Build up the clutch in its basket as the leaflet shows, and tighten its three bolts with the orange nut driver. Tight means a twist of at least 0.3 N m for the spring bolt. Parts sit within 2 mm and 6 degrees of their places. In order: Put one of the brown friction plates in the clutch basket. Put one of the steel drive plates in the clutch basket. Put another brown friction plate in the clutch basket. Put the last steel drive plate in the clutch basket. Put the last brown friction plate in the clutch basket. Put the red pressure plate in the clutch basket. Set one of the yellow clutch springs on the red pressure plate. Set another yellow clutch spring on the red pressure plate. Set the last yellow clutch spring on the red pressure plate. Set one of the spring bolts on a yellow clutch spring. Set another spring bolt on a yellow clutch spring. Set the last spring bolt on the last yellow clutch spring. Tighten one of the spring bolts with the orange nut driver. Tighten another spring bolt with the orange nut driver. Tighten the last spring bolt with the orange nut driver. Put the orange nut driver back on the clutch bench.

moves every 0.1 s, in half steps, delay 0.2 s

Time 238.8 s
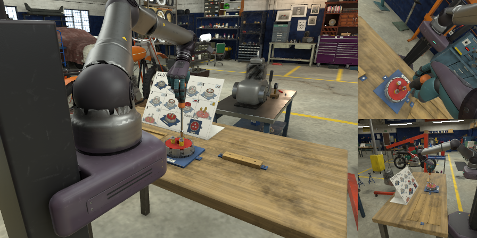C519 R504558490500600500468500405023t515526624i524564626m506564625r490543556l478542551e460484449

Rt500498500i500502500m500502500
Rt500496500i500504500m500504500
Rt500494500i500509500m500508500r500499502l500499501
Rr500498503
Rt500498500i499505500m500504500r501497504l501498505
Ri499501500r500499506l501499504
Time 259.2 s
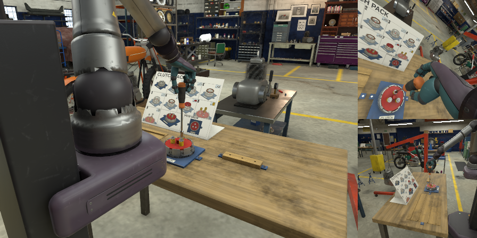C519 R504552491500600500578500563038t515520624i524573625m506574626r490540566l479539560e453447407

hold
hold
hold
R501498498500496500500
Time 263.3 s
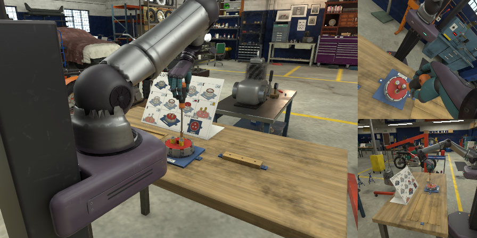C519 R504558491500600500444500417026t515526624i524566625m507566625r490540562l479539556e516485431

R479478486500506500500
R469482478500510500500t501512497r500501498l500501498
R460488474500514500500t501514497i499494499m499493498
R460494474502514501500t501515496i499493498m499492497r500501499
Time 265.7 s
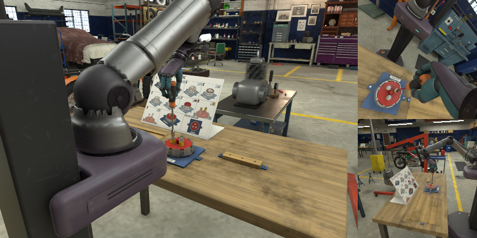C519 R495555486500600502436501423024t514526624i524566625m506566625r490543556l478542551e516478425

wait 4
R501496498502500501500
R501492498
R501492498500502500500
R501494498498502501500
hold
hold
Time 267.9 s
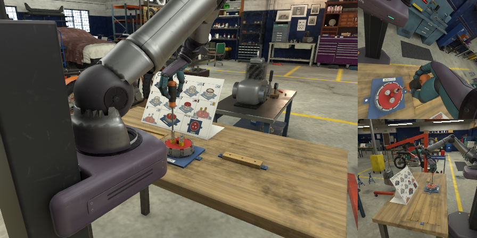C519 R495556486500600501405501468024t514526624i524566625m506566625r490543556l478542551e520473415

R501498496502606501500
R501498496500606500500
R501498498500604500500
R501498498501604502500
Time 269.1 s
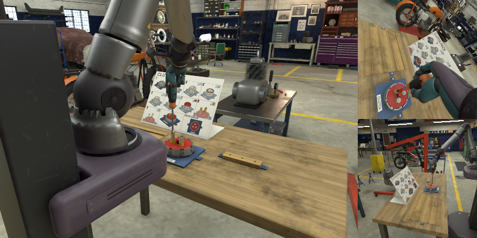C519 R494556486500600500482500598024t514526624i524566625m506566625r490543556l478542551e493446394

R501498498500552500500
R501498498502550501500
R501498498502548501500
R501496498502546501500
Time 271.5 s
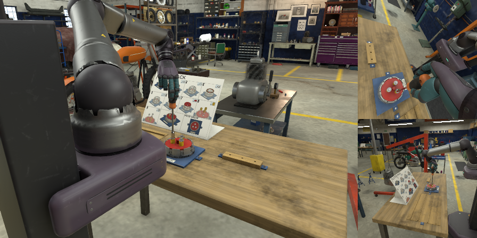C519 R495557486501600501509501400024t514526624i524566625m506566625r490543556l478542551e438484444

hold
R501500498
hold
hold
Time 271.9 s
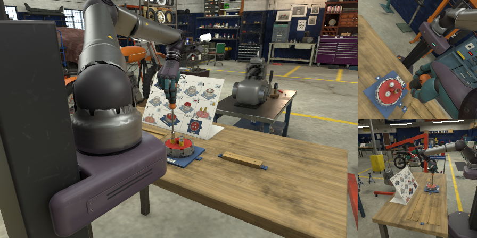C519 R495557486500600501475500403024t514526624i524566625m506566625r490543556l478542551e445486447

Rt501508498i499496499m500496499
Rt499500500i500500501m500499500
Rt500498500i500502500m500502500
Rt500496500i500504500m500504500
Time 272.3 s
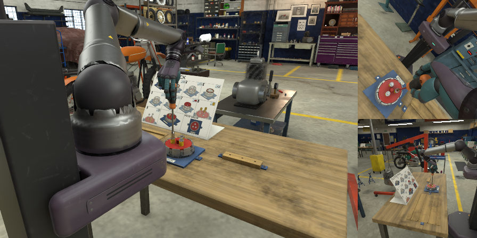C519 R495557486499600501474500403025t514526624i524566625m506566625r490543556l478542551e445486447

Ri500504500m500504500
Ri500503500
Rt501499500i500502500m500503500r500499502l500499501
Ri500502500r500498506l501498505
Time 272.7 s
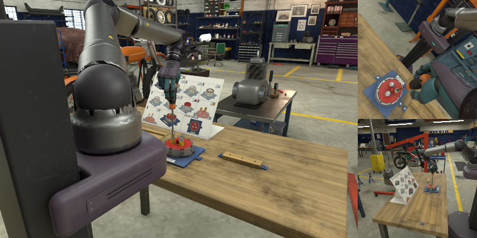C519 R495557486499600501474501403034t514522624i524570625m506570625r490543556l478542551e445486447

R501498496500476500500r500498504l500498504
R501500496501430498500m501501500r500498506l501499506
R499500496501386498500i500501500r500499505e426480461
R499498496501360498500l501500504
R499496496499348498500
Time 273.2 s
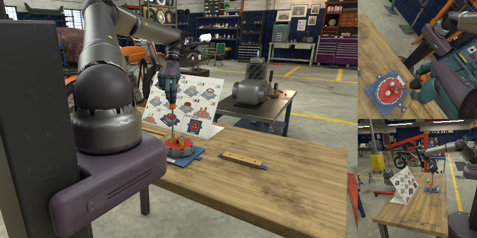C519 R495557486499600501486501401036t515521624i524572625m506573625r490541561l478540556e443485446

R501494496499344498500r500500501
R501496498499342496500
R501496498499342496500
R501498498501342496500
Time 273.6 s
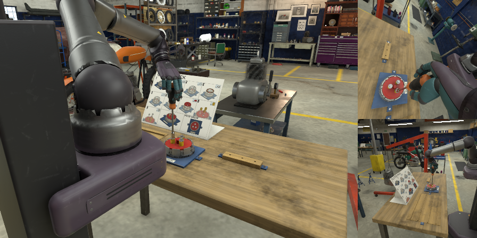C519 R495557486499600501560502420037t515521624i524573625m507573625r490540565l479539560e430478436

R499498498501340498500
R499500498501342498500
R497500497501344498500
R497500497502360499500
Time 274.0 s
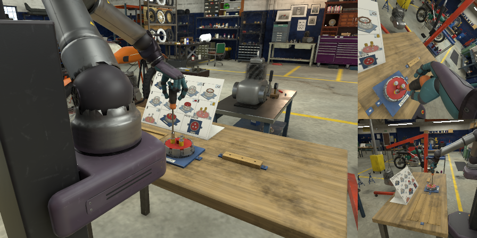C519 R496557486499600500600501493037t515521624i524573625m507573625r490540566l479540560e426463419

R495498496502390499500
R496494499504418499500
R496494499504436499500e586470471
R499496498502444499500
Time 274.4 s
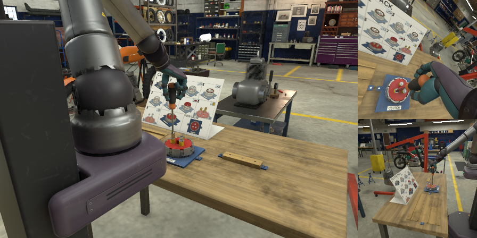C519 R496558486499600499576502565037t515521624i524573625m507573625r490540566l479540560e444449407

R501496496502448499500
R502496499502450499500
R502496499502452501500e602490474
R501496498502452501500
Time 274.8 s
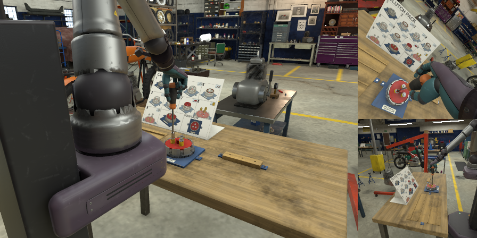C519 R495558486500600499550501586037t515521624i524573625m507573625r490540566l479540560e458444403

R499494498502454501500
R499494498502454501500e593504475
R501494496502454501500
R501496498502452501500e582510483
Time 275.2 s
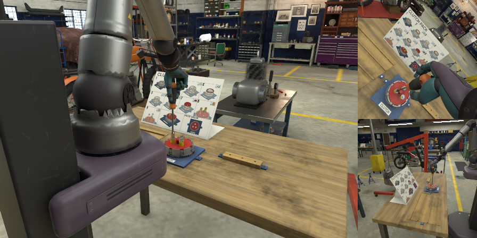C519 R495558486500600499526500596037t515521624i524573625m507573625r490540566l479540560e474443399

R501496498500442500500
R499496498502424501500
R499496498502408501500
R501496498502390501500e628556498
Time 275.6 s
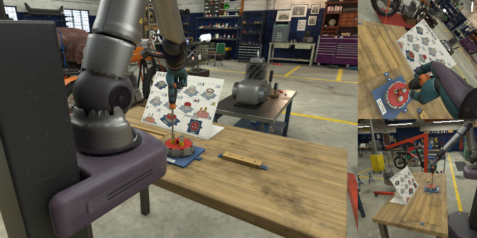C519 R495557486500600499500501600037t515521624i524573625m507573625r490540566l479540560e487445396

R502494499502370501500
R501496496501356502500
R504498495501348502500
R504500493501344502500e573596584
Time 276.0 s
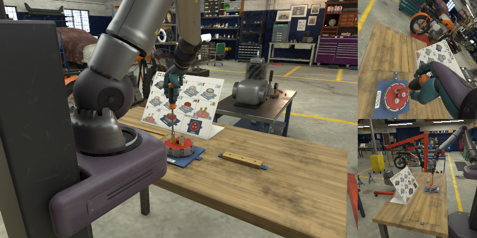C519 R494557486501600499447501585037t515521624i524573625m507573625r490540566l479540560e506452395

R504500493500344500500e545594601
R502502494500344500500
R501502496498344499500
R501502496498344499500
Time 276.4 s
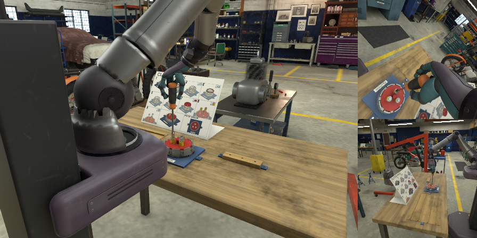C519 R495557486500600501401500517037t515521624i524573625m507573625r490540566l479540560e520467405

R501502496499344498500i500499500m500499500
R499500496497372497500t500504500i500496500m500495500
R499498498497418497500
R499498498i500496500m500495500
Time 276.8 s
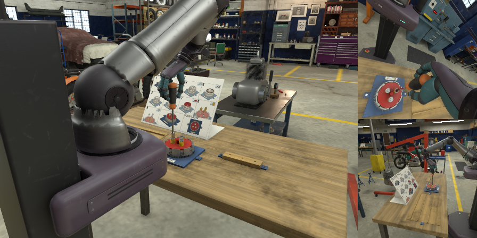C519 R495557486499600502423500437037t515521624i524573625m507573625r490540566l479540560e520479422

Rt500503500i500495500m500495500
Rm500495500
Rt500498500i499500500m500498500
Rt501506499i500498499m500498499l500500499
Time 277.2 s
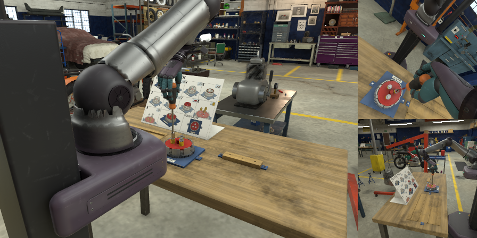C519 R495557486499600500449500414028t515524624i524568625m507567625r490540566l479540560e516481428

Rt501513497i499495499m499496498r500500497l500500497
Rt501518495i499492498m499494497
Rt501516496m499493497r500500497
R501498496500530500500t501516496i499491498m500492497r500500497l501501498
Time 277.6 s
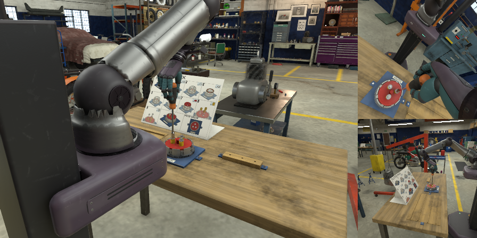C519 R495557486500600500450500414025t515525624i524567625m506565625r490540565l478540559e516481428

R499498496500576500500l501501498
R501498496500618500500r500500497l501501498
R501498496500642500500i499492498r500501497l500500498
R501498498502652501500
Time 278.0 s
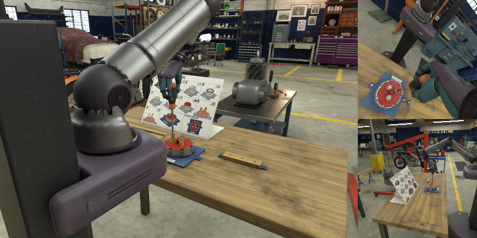C519 R495557486500600500438500421024t514527624i524566625m506565625r490540561l479540555e517480426

R500498500501656502500t503516496r500501497l500500498
R500498500501658502500
R502498499501660502500
R502500499499660502500r500501499l500501499
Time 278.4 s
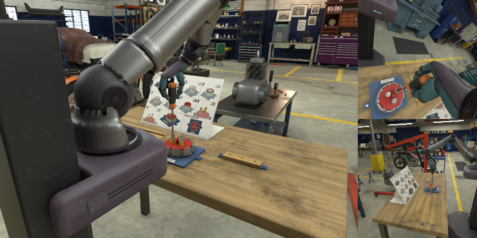C519 R495557486501600500401501488024t514527624i524565625m506565625r490541558l478541553e521471411

R503500497500660500500
R505500497500650500500
R506500495502636499500
R506500495502620499500
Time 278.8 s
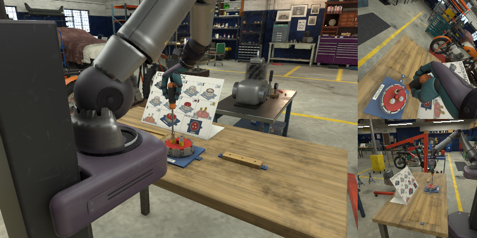C519 R494557486500600499426501568024t514527624i524565625m506565625r490542556l478541552e513457397

R503500497502600499500t504516496r500501499l500500499
R503500497502578499500
R501498496502562499500e404480515
R501500496502552499500
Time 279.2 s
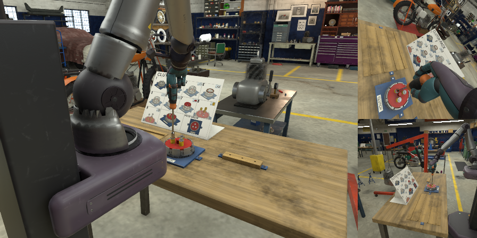C519 R495557486500600499487501599023t514527624i524565625m506565625r490542556l478542551e493446395

R501500496501548498500
R499500498500546500500
R499500498500546500500e401500523
R501500498500546500500
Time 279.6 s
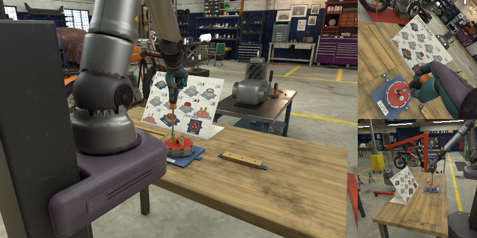C519 R495557486500600500519500598024t515526624i524565625m506565625r490543555l478542551e478443398

R501500496501548498500e397510524
R501500496501550498500
R501500496501550498500e400520522
R501500496499552498500e408522523
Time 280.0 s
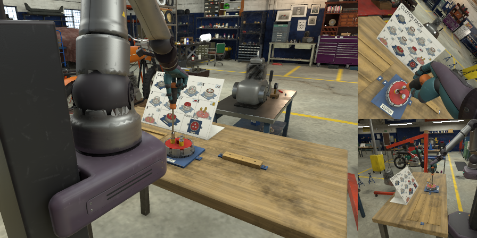C519 R495557486499600500543501590024t515526624i524565625m506565625r490543555l478542551e463444401

R503500497499554498500
R503500497499578498500
R502500499499608498500
R499498498499634498500
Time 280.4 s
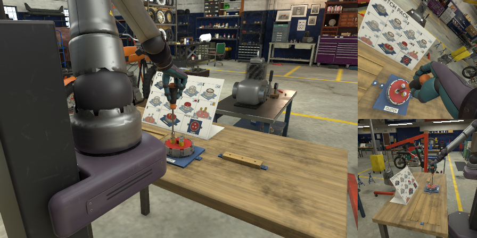C519 R495557486499600500566501575024t515526624i524565625m506565625r490543555l478542551e449446405

R499498498499648498500
R497498497499654498500
R497500497499656498500
R495500496498658499500
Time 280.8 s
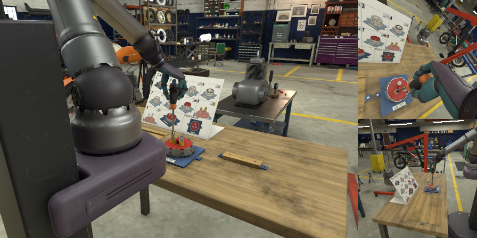C519 R496557486499600500598501519024t515526624i524565625m506565625r490543555l478542551e429458415

R495500494498658499500
R495500494498658501500
R495500494498656501500
R497500495497656503500
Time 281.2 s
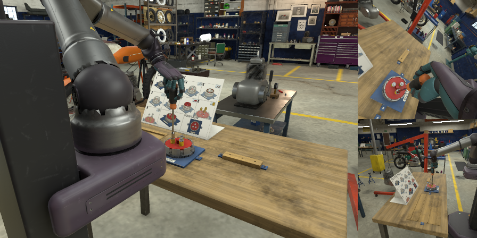C519 R496557486500600502579501438024t515527624i524566625m506565625r490543555l478542551e425475431

R497500495497654503500
R497500497497618503500
R499500498497572503500
hold
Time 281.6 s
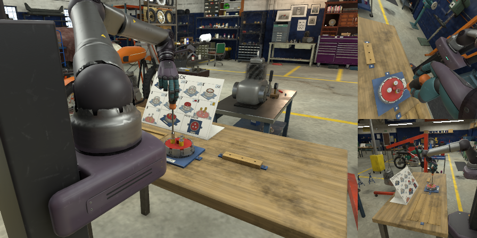C519 R495557486501600502505502400024t515527624i524566625m506565625r490543555l478542551e438485445

Ri498491497m500493498
hold
hold
Rt503514497i499493498m500494498
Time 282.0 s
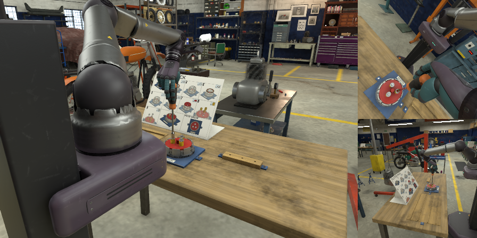C519 R495557486501600500474500403024t515527624i524565625m506565625r490543555l478542551e444487448

Rt501506499i500497499m500498499
Rt500499500i500501500m500501500
Rt500497500i500503500m500503500
Rt500496500i500504500m500505500
R499498496t500495500i500506500m500507500r500499504l501499503
Rt500497500i500504500
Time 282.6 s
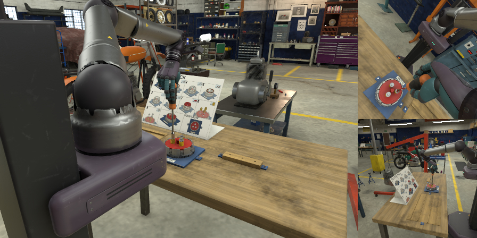C519 R495558486500600500474500404027t515524624i523567625m507567625r490543555l478542551e444487448

Rr500498507l501498506
R501498496500496500500r500499504l500499503
R501498496502460501500
R501500496502414501500r500500502l500500502
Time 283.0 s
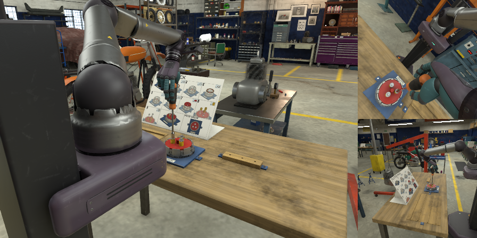C519 R495558486500600500474500404037t515521624i523573625m507573625r490541560l479540554e444487448

R499498496502376501500
R499498496500354500500r500500502e410460436
R501498496499346498500r500500502l500500502
R501496498499342498500
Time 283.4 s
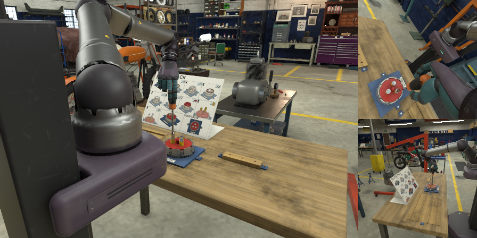C519 R495558486500600501508501400038t515520624i523573625m507573625r490541564l478539558e438484444

R501496498499342498500l501500501
R501496498499342498500
R501498498501342498500
R499500498501342498500
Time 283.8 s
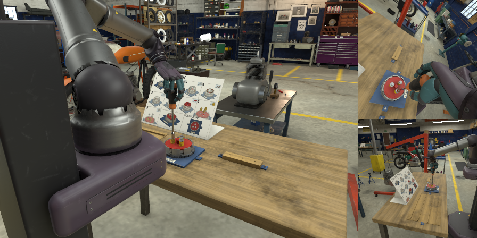C519 R495558486499600501580502440038t515520624i523573625m507574625r490541565l478539559e426474431

R497500497502344499500
R495500496502348499500
R497500497502370499500
R497496497504400499500
